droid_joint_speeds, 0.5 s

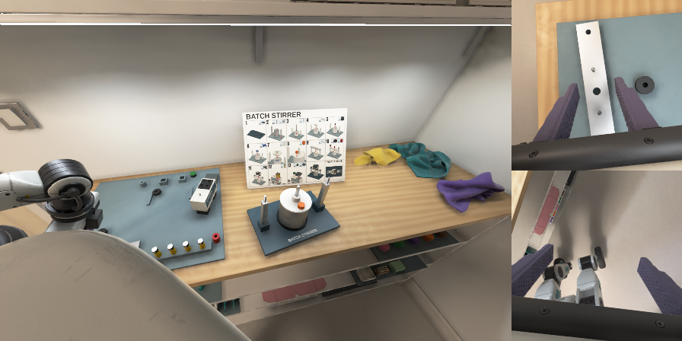R joints 116 62 -85 115 -66 109 -97, 360 -280 1129, 0 0 -100, -43 -90 0, 128. L joints 81 132 -102 137 -114 93 -33, 64 547 906, -31 27 -91, 66 75 0, 55. Torso joints 384. Base. Head 33 40. Camera 141 46 1362, 64 42 -64, 54 -84 0

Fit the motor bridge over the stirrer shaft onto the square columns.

[0.00, 0.00, 0.00, 0.00, 0.00, 0.00, 0.00, 0.00, -0.01, 0.00, -0.04, -0.01, -0.03, -0.04, 0.01, 0.57, 0.000, 0.000, 0.000, 0.000, 0.00, 0.00]
